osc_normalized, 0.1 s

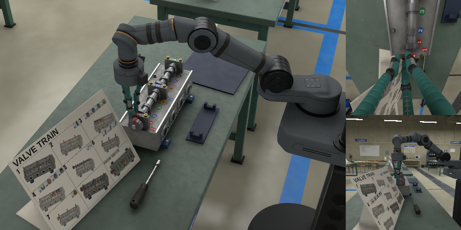R 665 203 174, 0 0 -100, -75 -66 0, 17. Base. Camera 58 1404 1320, 27 -70 -66, -93 -36 1

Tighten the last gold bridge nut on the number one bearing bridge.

[0.000, 0.000, 0.000, 0.000, -0.001, 0.081, 1.00, 0.000, 0.000, 0.000]
